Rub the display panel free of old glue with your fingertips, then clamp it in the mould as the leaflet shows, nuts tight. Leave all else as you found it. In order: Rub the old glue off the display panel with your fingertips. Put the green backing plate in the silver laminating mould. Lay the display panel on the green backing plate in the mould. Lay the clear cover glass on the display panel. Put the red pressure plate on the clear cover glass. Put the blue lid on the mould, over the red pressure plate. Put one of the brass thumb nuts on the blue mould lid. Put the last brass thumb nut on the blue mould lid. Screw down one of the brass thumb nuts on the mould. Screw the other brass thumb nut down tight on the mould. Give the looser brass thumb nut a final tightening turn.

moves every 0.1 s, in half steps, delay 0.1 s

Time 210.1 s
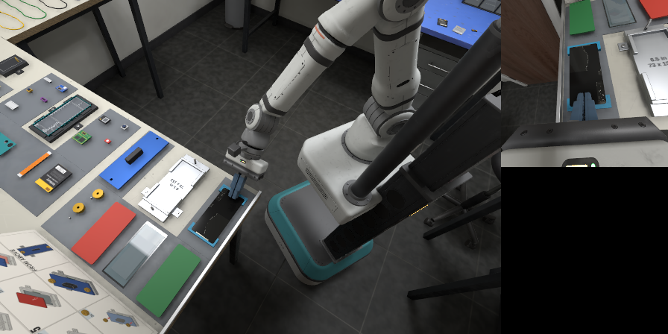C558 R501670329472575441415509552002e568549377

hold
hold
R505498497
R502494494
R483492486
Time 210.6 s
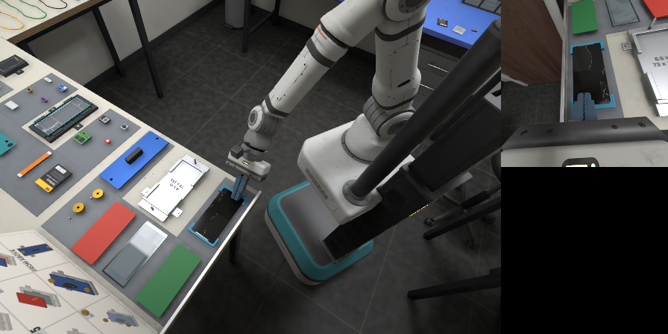C558 R502670328472575441415509552001e569548376

R460490479
R448494473
R448498471
R448500473
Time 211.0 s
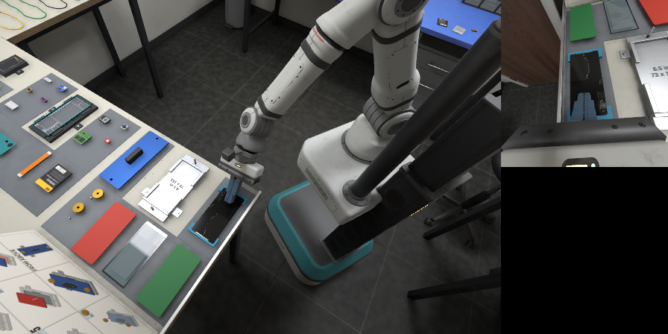C558 R496669324473576440415510551000e566550375

R451500476
R468502483
R488506492
R500510500
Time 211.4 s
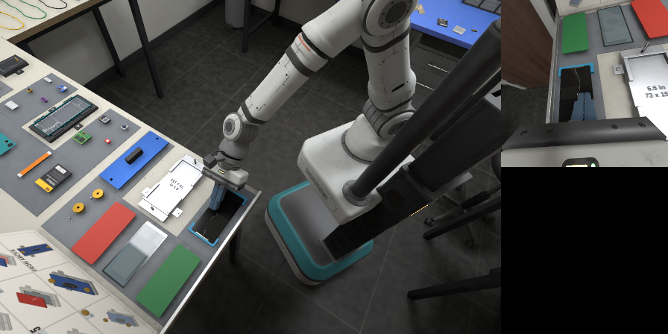C558 R487669319473576441415510551000e561553372

R497510503
R479506512
R469504519
R499506502
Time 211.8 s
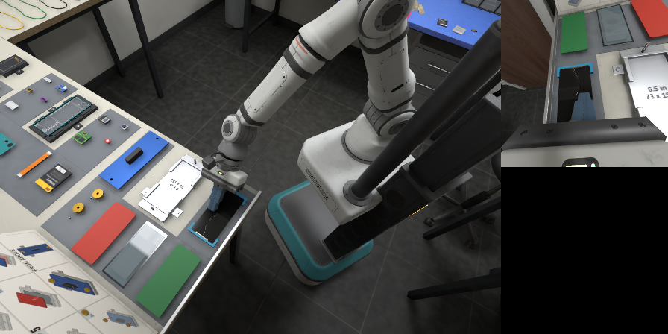C558 R486670320473575440415510551000e559555372

R536506480
R516506488
R474506515
R486506506
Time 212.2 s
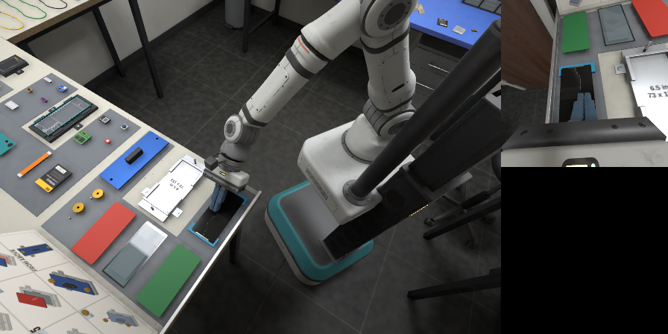C558 R488670319473575440415510551000e560554372

R524506483
R514504490
R472506514
R485506508
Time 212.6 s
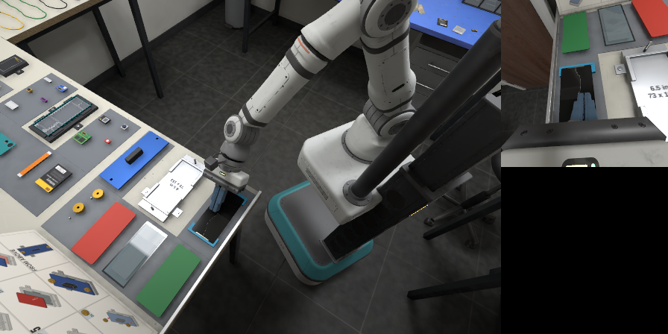C558 R488670319473576440415510551000e560554372

R526506483
R513506492
R474506515
R487506507
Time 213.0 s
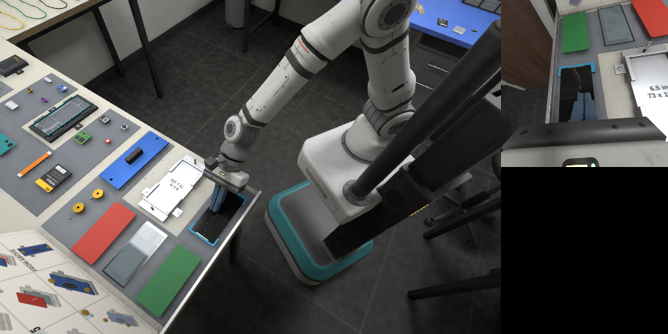C558 R488670319472575440415510551000e560554372

R528506486
R520506504
R485506539
R506506540
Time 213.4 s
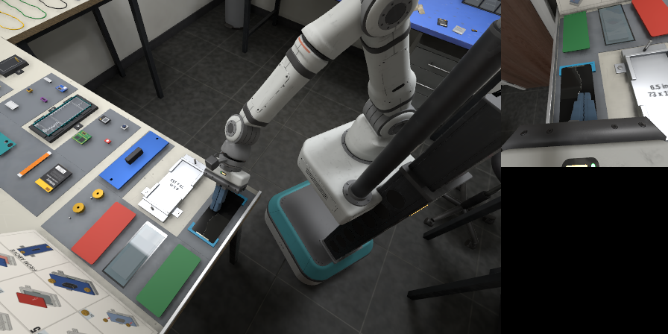C558 R488670320472575440415509551000e560554372

R547506517
R529506515
R480506529
R489506513
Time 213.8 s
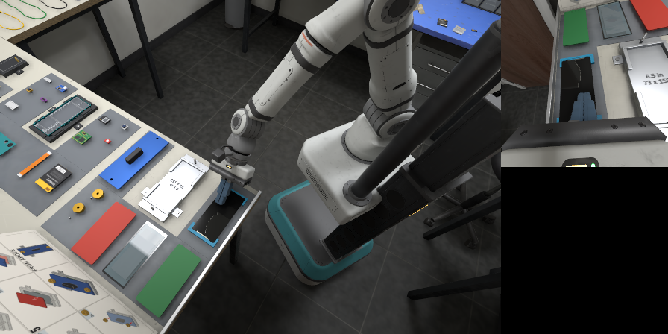C558 R491670325472575440415509552000e562552375

R528506486
R515506492
R477506514
R487506508
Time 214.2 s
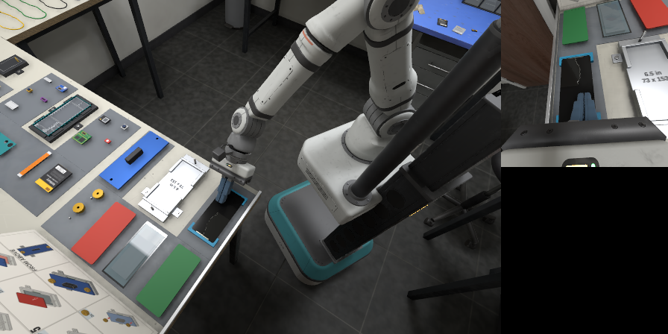C558 R492670325472575440415510551000e562552375

R524506484
R511504491
R475506513
R487506507
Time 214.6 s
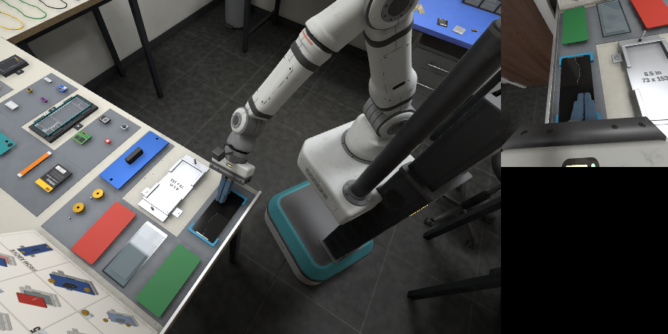C558 R492670325473575440415510551000e562552375

R526506483
R513504492
R476506516
R493506521
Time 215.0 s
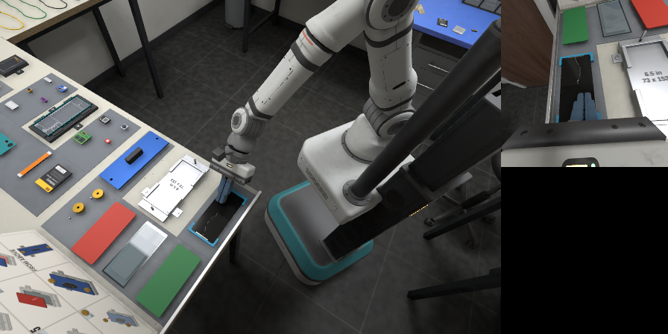C558 R492670325473575440415510551000e562552375

R540506506
R525506512
R481506526
R488506511
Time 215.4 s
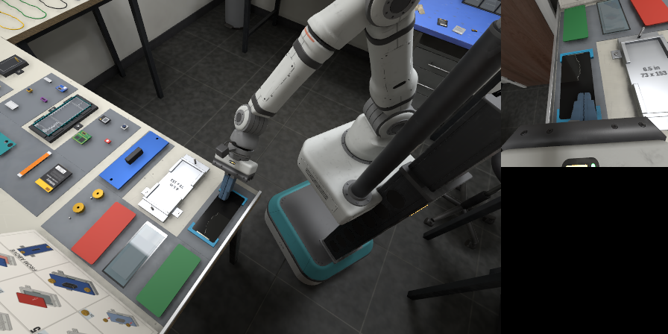C558 R494670328472575440415509551000e563551376

R525506487
R513506492
R474506515
R487506507
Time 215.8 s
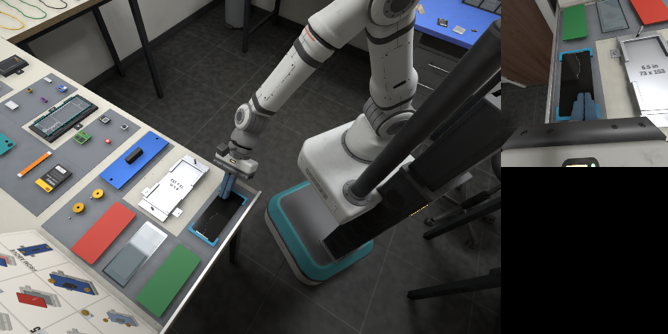C558 R494670329472575440415509552000e563551377

R526506485
R513504492
R475506513
R487506507
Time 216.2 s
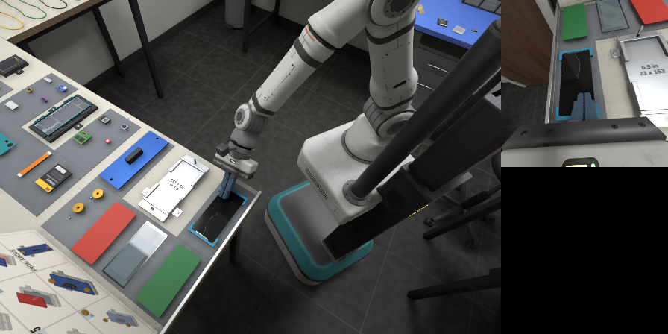C558 R494670329472575440415509551000e563551377

R529506480
R545506472
R529506482
hold
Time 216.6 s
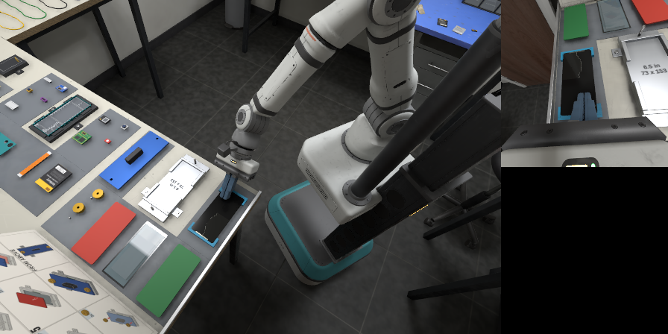C558 R495670328472575441415509552001e565550376

hold
R470504516
R449506530
R477506512
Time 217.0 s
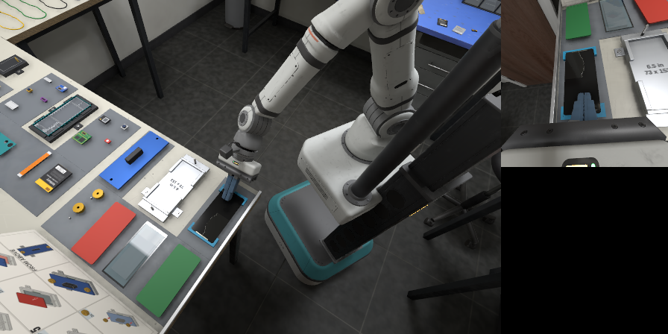C558 R495670328473575440415510551000e564551376

R524506483
R512506489
R476506516
R496506520
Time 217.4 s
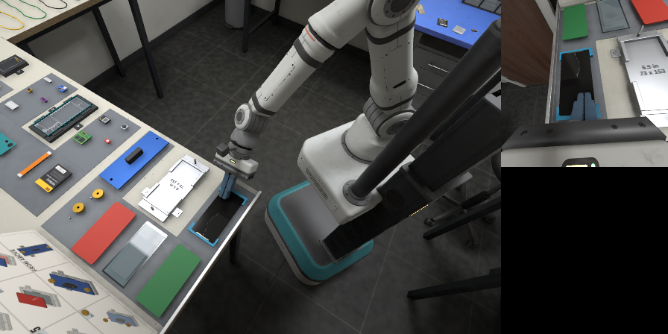C558 R494670329472575440415509551000e563551377

R540506506
R525506512
R481506526
R488506511
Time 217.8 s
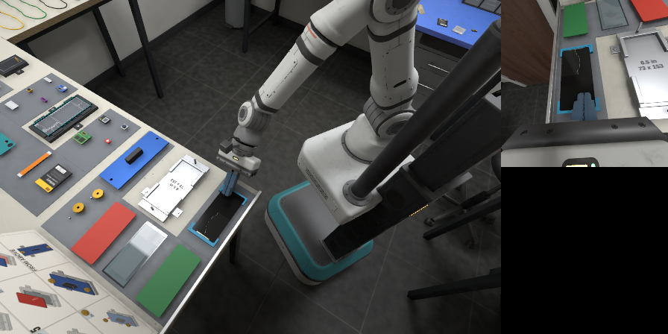C558 R496670332472575440415509551000e564550378

R526506485
R513506492
R475506513
R487506507
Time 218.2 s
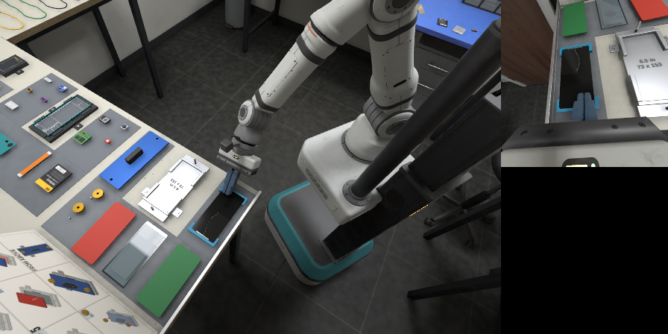C558 R496670332472575440415509552000e564550378

R524506484
R511506491
R475506513
R487506507
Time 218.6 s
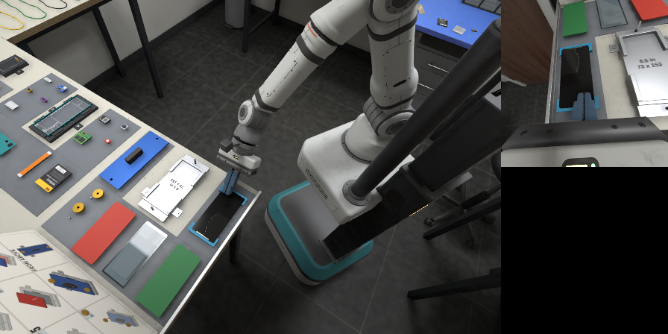C558 R496670332472575440415509552000e564550378

R524506483
R511506491
R475506513
R487506507
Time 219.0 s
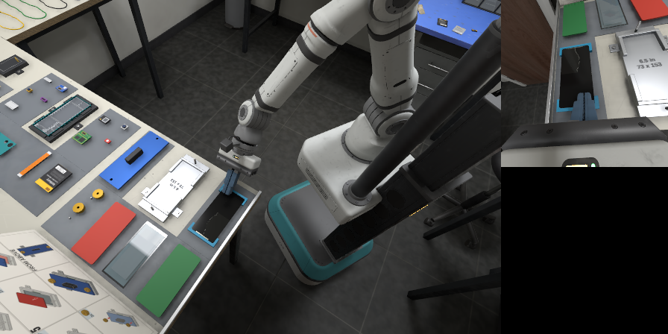C558 R496670332472575440415509552000e564550378

R524506483
R512506489
R472506514
R470506516
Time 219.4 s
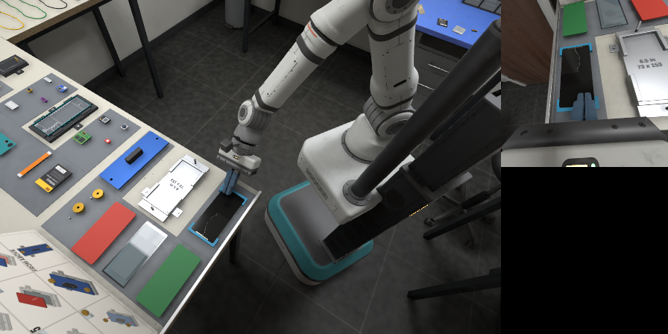C558 R496670332472575440415510551000e564550378

R503506499
R532506479
R547506471
R550506470
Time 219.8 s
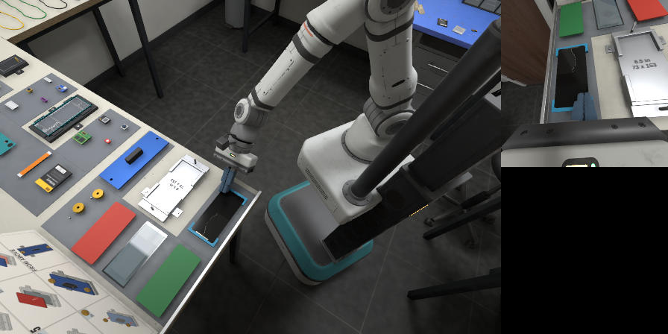C558 R494670333472575440415510552002e564550379

R550506470
R534506477
hold
hold
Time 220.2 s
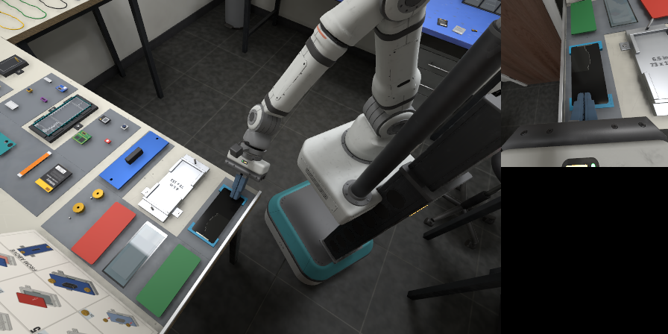C558 R502670328472575441415509552001e568548376

R506506495
hold
R506504495
R504500495
R502494492
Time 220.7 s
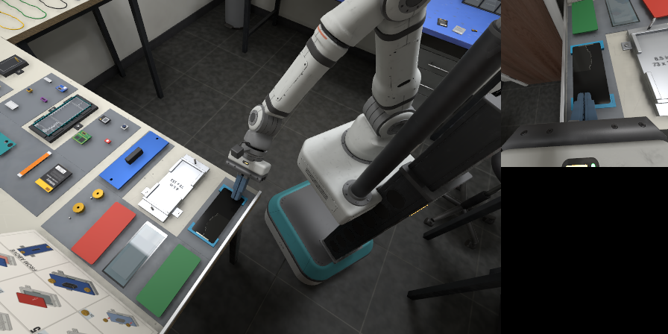C558 R502670328472575441415509552001e568548376

R490492474501500503500
R472492455504500508500
R463496444506500508500
R461498444505500510500
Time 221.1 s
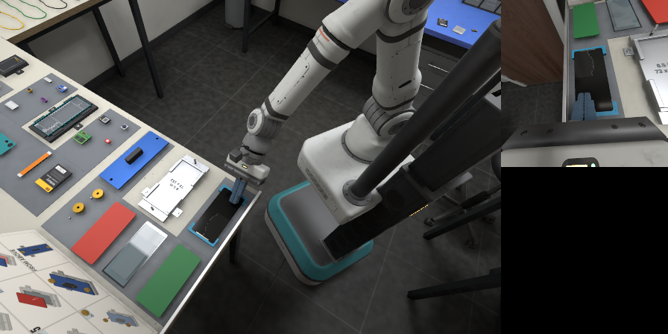C558 R500669323471576442415507552000e569549374

R458498447505500510500
R456500448507500511500
R456498446507500511500
R461498446505500510500
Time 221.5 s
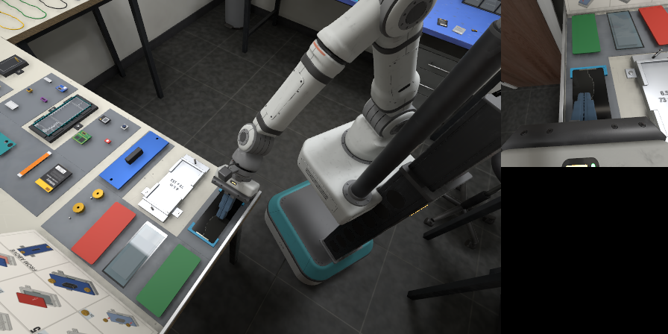C558 R492669312466576445415499552000e565552368

R463498444505500510500
R466500447505500510500
R478502464504500508500
R492506487
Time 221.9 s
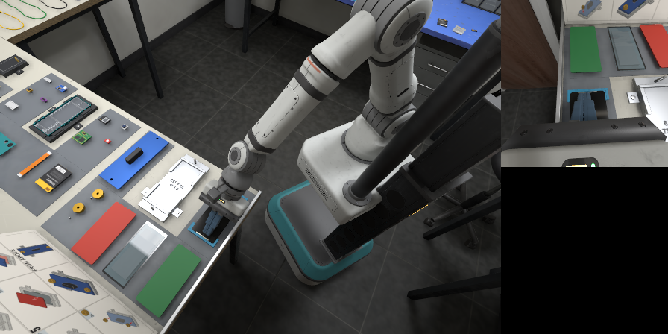C558 R484669301461576448415491552000e562555361

R497508501
R502508501
R515508492
R529508482
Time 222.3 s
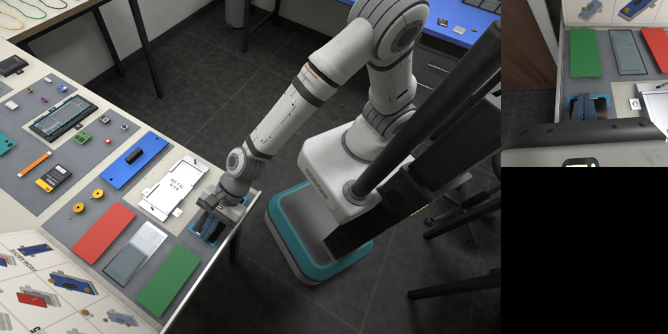C558 R483670299459575449415489552000e561556359

R539508477
R538508479
R513508492
R492508506
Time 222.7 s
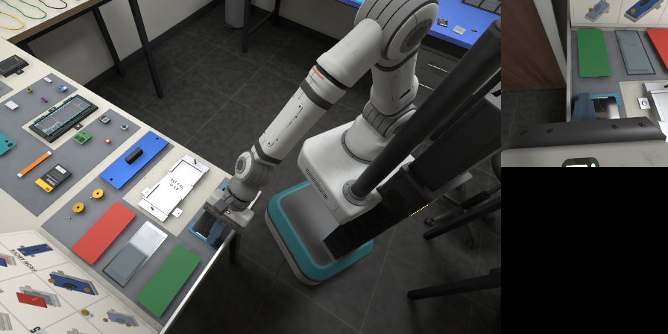C558 R488670296458575449415489552000e564555358

R474508517
R464508522
R461508523
R457508524
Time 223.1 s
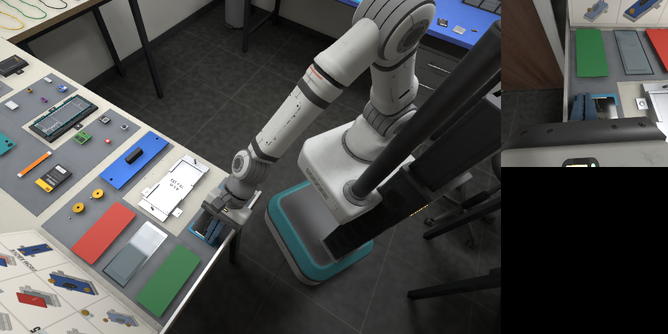C558 R486670298460575448415490551002e562556359

R456508526
R459508523
R481508508
R506508494
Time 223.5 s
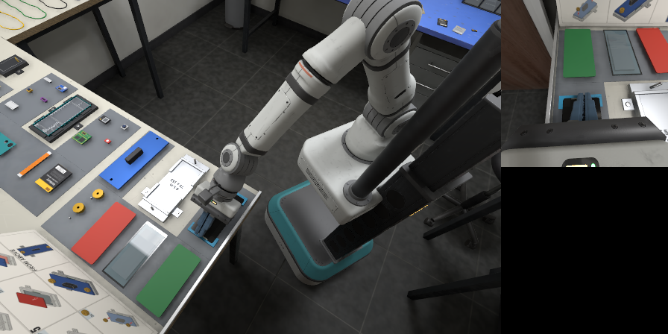C558 R479670302460575448415490551002e559558361

R524506483
R534506477
R539508477
R539508477
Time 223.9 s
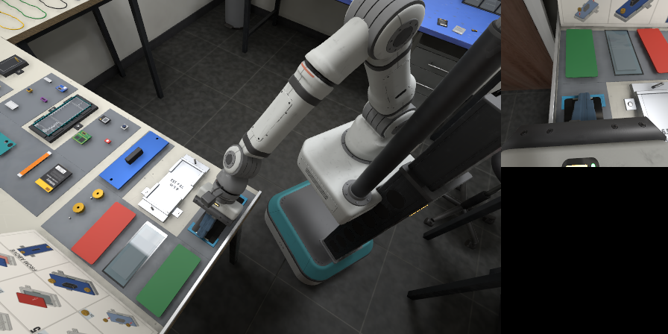C558 R482670300459575449415489552000e561557360

R539508477
R536508478
R511508493
R487508508
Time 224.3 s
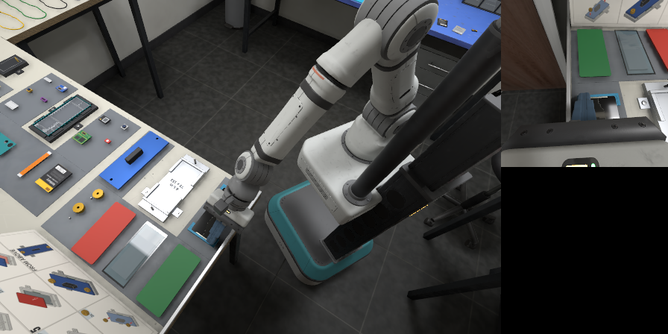C558 R488670296458575449415489552000e564555358

R469508519
R461508523
R459508525
R457508524
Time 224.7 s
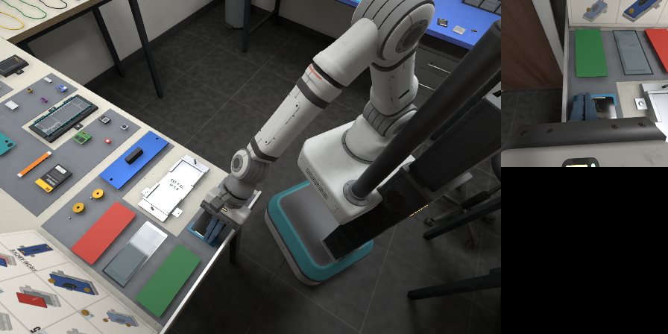C558 R485670298460575448415490551002e562556359

R459508525
R464508520
R483508507
R506508494
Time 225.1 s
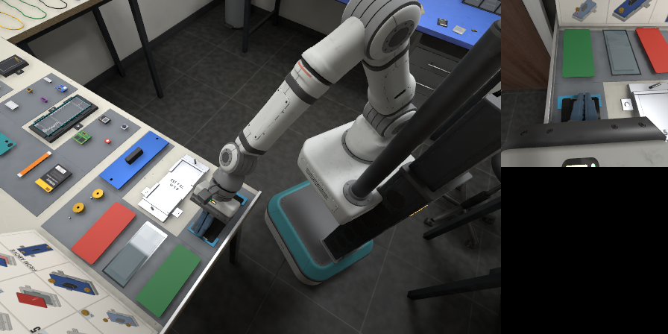C558 R479670302460575448415490551002e559558361

R519506485
R532506479
R537508476
R539508475
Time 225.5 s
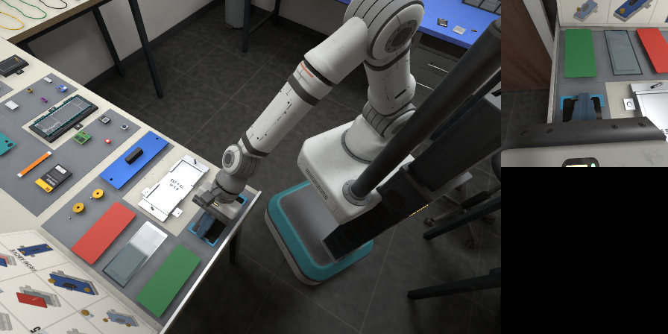C558 R481670300459575448415489552000e561557360

R541508475
R539508477
R516508490
R490508505
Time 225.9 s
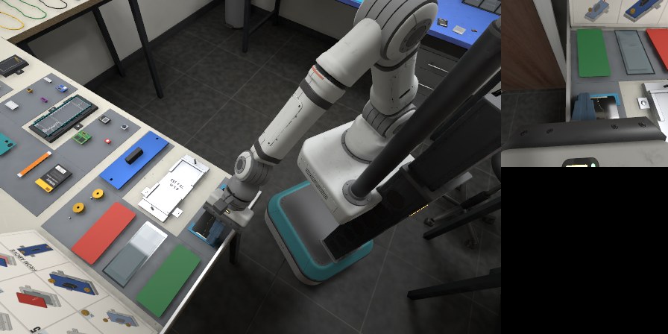C558 R488670296458575449415489552000e564555358

R472506516
R461508523
R461508523
R459508525
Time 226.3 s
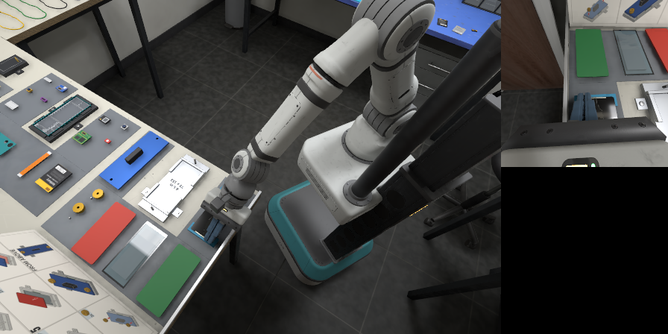C558 R486670298460575448415490551002e562556359

R456508526
R456508526
R467508517
hold
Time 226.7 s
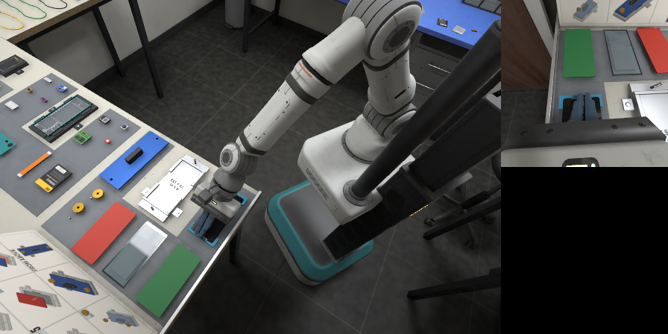C558 R479670302460575447414491551002e559558361

hold
hold
R506506494
R519506485
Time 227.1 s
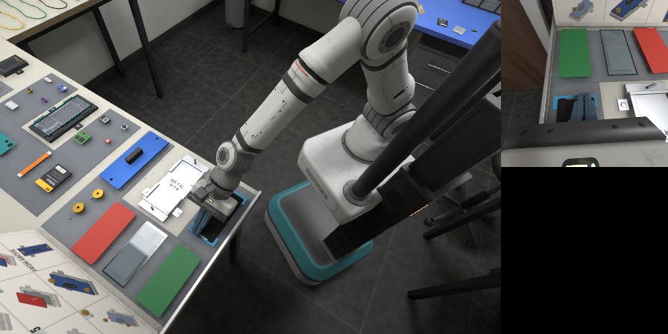C558 R478670303460575448415490551001e558558361

R532506479
R539506475
R539508475
R539508477
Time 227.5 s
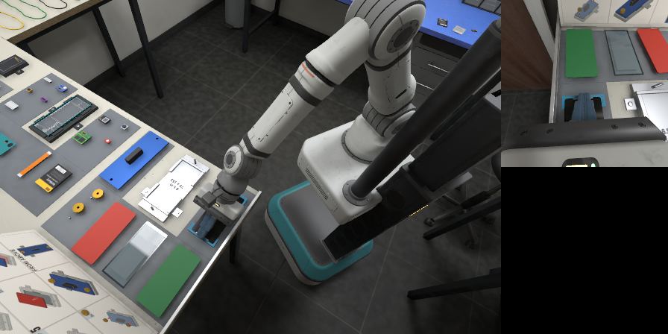C558 R482670300458575449415489552000e561557360

R538508479
R536508480
R513508492
R490508505
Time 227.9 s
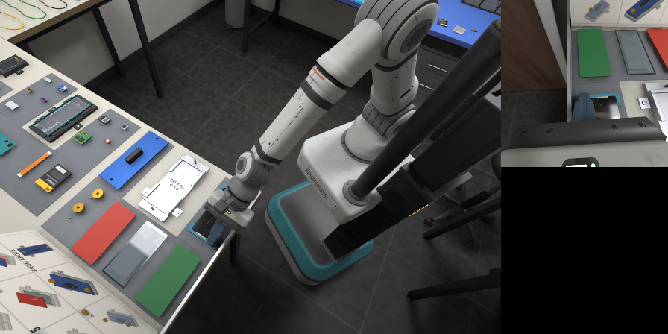C558 R489670296458575449415489552000e564555358

R472506516
R464506522
R459508525
R457508524
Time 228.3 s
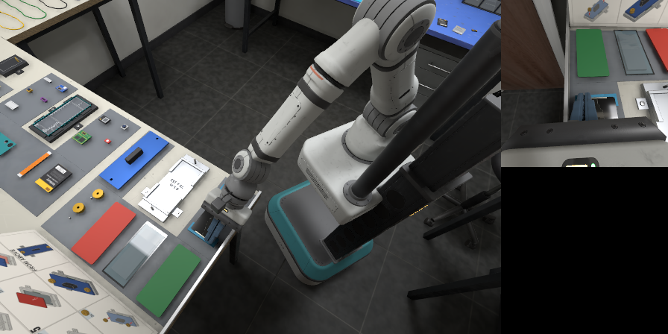C558 R486670298460575448415490551002e562556359

R454508525
R457506522
R478506510
R504506495
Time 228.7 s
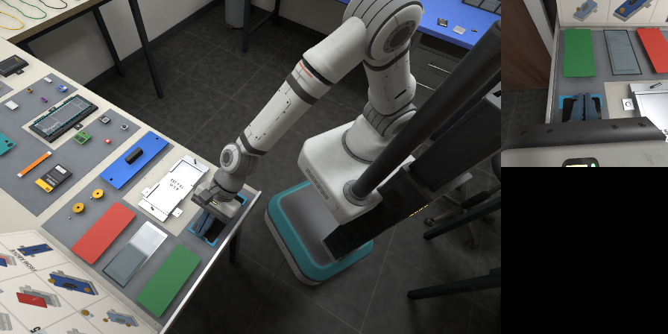C558 R479670302460575448415490551002e559558361

R523506482
R533506477
R537506476
R539508475
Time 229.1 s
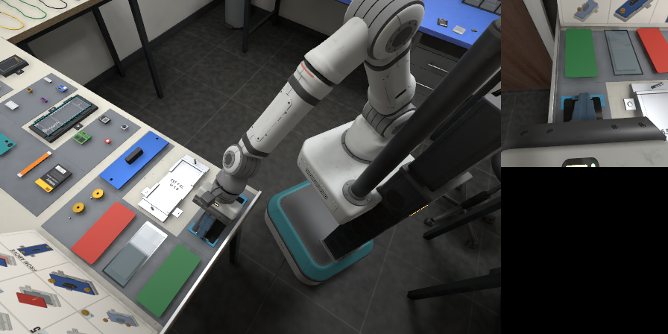C558 R482670300459575448415489552000e561557360

R539508475
R536508478
R513508492
R487508508
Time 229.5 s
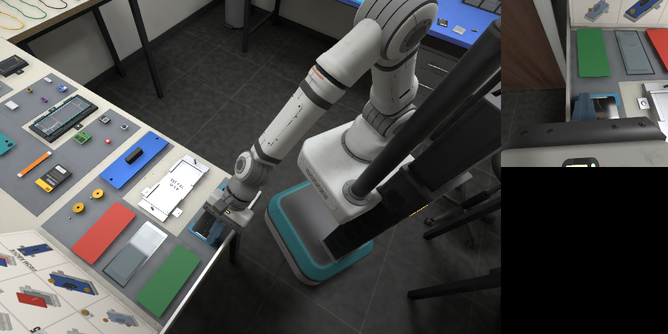C558 R488670296458575449415489552000e564555358

R469506519
R464506522
R459508523
R457508524
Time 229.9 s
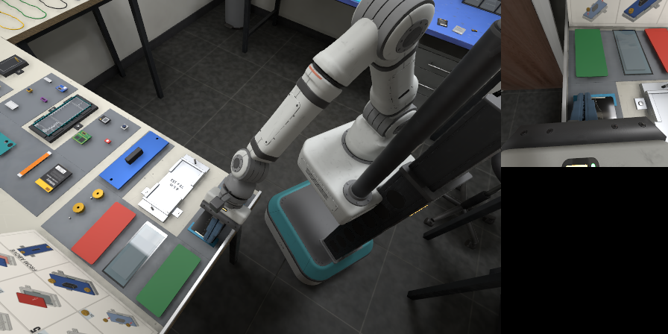C558 R485670298460575448415490551001e562556359

R456508526
R462506521
R486506506
R509506490
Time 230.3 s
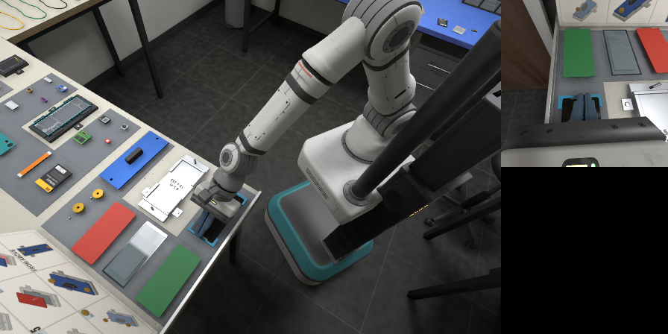C558 R479670302460575448415490551002e559558361

R528506479
R537506476
R539508475
R539508477
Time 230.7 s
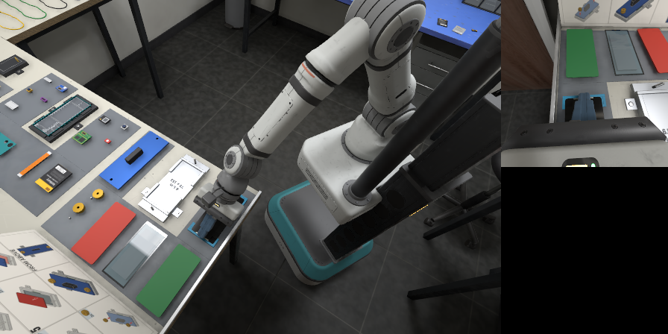C558 R482670300459575449415489552000e561557360

R537508476
R534508479
R511508493
R487508507
